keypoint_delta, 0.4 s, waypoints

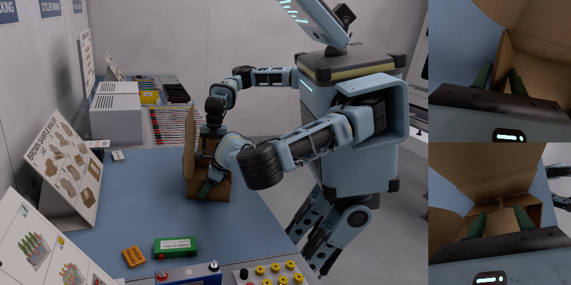R 22 558 1169, -1 100 0, 100 1 -5, 60. L -11 612 944, -43 90 2, 5 0 100, 42. Base. Camera 647, 2 40 92, 100 -5 0

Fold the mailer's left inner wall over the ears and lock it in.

R500509501497501501506499501 L499501499500501489500500508 B500500500
